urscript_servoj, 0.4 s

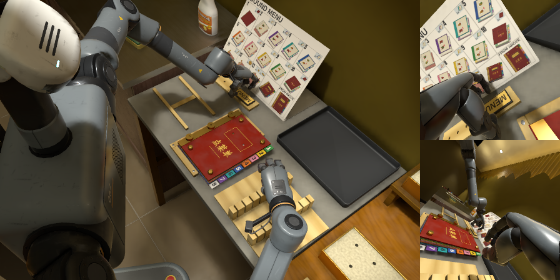R joints 38 31 -67 80 -36 30 77, 482 137 152, 5 64 -77, 5 77 64, 12, tips 17 32 123, 25 61 125, 6 61 124, -14 61 121. L joints 18 86 -62 89 30 -27 88, 506 571 54, -1 0 -100, -85 -53 1, 29, tips 17 -15 108, 27 -78 109, 6 -44 75, -13 -40 67. Torso joints 799. Base. Camera 261 -395 1042, 8 61 -79, 99 -13 -1
servoj([0.6614, 0.5457, -1.1619, 1.3991, -0.6250, 0.5276, 1.3375]) # right
rq_move(223) # right
set_thumb([0.017, 0.032, 0.123]) # right
set_index([0.025, 0.061, 0.125]) # right
set_middle([0.006, 0.061, 0.124]) # right
set_ring([-0.014, 0.061, 0.121]) # right
servoj([0.3076, 1.5019, -1.0837, 1.5532, 0.5156, -0.4678, 1.5324]) # left
rq_move(178) # left
set_thumb([0.017, -0.015, 0.108]) # left
set_index([0.027, -0.078, 0.109]) # left
set_middle([0.006, -0.044, 0.075]) # left
set_ring([-0.013, -0.040, 0.067]) # left
set_torso([0.799])
set_base([0.000, 0.000, 0.0000])

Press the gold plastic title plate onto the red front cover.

servoj([0.6612, 0.5449, -1.1616, 1.3975, -0.6242, 0.5294, 1.3365]) # right
set_index([0.025, 0.062, 0.125]) # right
set_middle([0.006, 0.060, 0.124]) # right
set_ring([-0.013, 0.061, 0.121]) # right
servoj([0.3418, 1.4386, -1.1006, 1.4471, 0.5398, -0.4325, 1.4728]) # left
rq_move(177) # left
set_index([0.027, -0.077, 0.109]) # left
set_middle([0.006, -0.044, 0.074]) # left
set_ring([-0.013, -0.041, 0.066]) # left
set_base([0.000, 0.000, 0.0005])
